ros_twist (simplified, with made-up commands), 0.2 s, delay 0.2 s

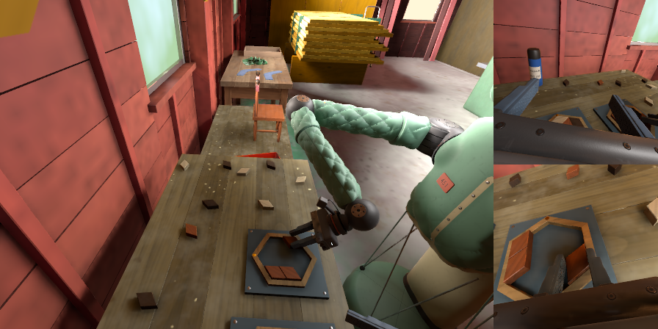R 680 98 41, 80 -6 -59, -8 -100 0, 34. L 698 444 239, 85 -51 -11, -52 -84 -12, 110. Base. Camera 857 552 657, -4 -81 -59, -100 3 3

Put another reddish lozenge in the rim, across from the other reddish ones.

right_twist: {linear: {x: 0.000, y: 0.000, z: 0.000}, angular: {x: 0.00, y: 0.00, z: 0.00}}
right_gripper: {position: 0.049}
left_twist: {linear: {x: 0.000, y: 0.000, z: 0.000}, angular: {x: 0.00, y: 0.00, z: 0.00}}
left_gripper: {position: 0.110}
cmd_vel: {linear: {x: 0.000, y: 0.000}, angular: {z: 0.00}}
